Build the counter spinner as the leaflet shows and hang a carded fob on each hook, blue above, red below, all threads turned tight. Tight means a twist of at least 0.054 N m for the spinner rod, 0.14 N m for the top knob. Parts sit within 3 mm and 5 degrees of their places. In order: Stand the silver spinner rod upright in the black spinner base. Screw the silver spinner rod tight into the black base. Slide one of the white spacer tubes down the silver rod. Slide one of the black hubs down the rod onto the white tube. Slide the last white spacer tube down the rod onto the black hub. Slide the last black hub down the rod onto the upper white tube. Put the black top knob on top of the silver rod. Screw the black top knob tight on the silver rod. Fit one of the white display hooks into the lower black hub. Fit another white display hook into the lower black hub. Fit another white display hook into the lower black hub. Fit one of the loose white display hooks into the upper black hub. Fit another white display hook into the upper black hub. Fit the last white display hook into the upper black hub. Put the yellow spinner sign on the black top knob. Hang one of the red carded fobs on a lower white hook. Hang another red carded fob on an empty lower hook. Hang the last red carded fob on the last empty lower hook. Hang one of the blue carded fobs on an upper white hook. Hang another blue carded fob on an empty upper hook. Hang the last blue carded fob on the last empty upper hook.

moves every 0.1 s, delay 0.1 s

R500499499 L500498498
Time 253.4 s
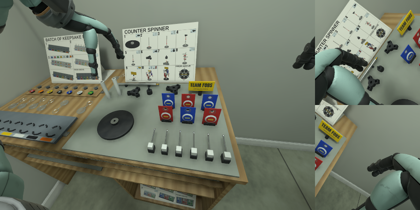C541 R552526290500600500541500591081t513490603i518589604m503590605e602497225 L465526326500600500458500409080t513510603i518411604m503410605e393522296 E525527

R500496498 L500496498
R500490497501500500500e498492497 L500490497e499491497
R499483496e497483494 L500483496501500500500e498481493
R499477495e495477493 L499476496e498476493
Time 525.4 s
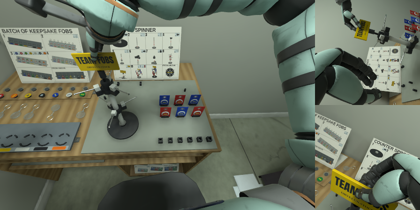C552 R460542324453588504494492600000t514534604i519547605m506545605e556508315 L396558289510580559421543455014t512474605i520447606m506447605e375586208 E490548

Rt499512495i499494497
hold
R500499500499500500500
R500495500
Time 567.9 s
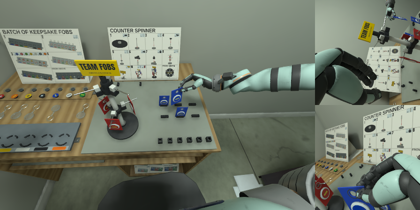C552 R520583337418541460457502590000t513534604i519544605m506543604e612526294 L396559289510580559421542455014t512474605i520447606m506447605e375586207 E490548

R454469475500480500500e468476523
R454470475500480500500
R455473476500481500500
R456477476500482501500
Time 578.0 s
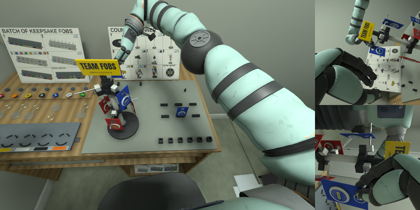C552 R464563350433574489504489401000t513534604i521543605m504543605e525535316 L397558289510580559421543455014t512474605i520447606m506447605e376586207 E490548

hold
hold
R508506497501502500500
R510504491502505503500
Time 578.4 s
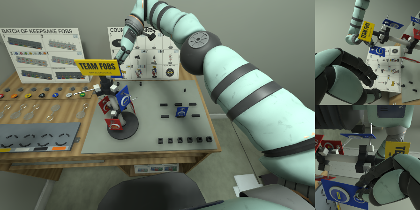C552 R464564350433574489504489401000t513534604i521543605m504543605e530534318 L396558289510580559421543455014t512474605i520447606m506447605e376586207 E490548

R508496482502505505500e557487513
R506496478502503503500
R502499478
R498500480500499500500
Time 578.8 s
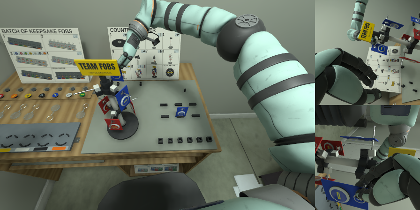C552 R466564343430571496498492400000t513533604i521543605m504543605e549529321 L396558289510580559421542455014t512474605i520447606m506447605e375586207 E490548

R497503487499494500500
R498504494499490501500
R499503498500493500500
R501500499500497500500
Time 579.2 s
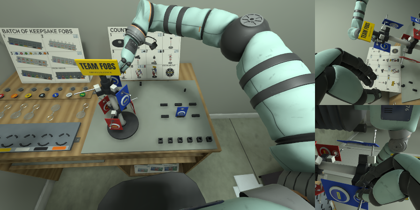C552 R464566339431571489508492401000t513533604i521543605m504543605e546530321 L396558289510580559421543455014t512474605i520447606m506447605e376586207 E490548

hold
hold
Rt502514494i497493497
hold
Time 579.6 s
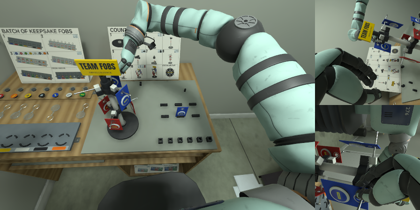C552 R464566339431571488509492401000t513533604i521543605m504543605e545530321 L396558289510580559421543455014t512474605i520447606m506447605e375586207 E490548

Rt501509497i499495498m500496498
Rt500501500i500499500m500499500
Rt500499500i501501500m500501500
Rt500499500i500502500m500502500
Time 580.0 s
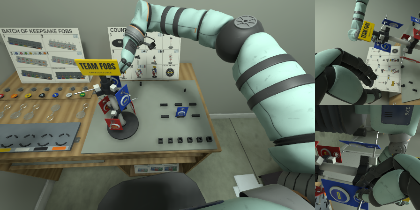C552 R464566339431571488509492401000t513532605i520544606m505544606e545530321 L396558289510580559421543455014t512474605i520447606m506447605e376586207 E490548

Rt500498500i500502500m500502500
Rt500498500i500503500m500503500
Rt500494500i500507500m500507500
Rt500495500
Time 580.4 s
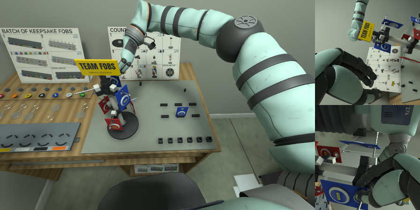C552 R464566339431571488509492401004t513530605i520546605m505547606e545530321 L396558289510580559421543455014t512474605i520447606m506447605e376586207 E490548

hold
Rt500499500m501502500
hold
hold
hold
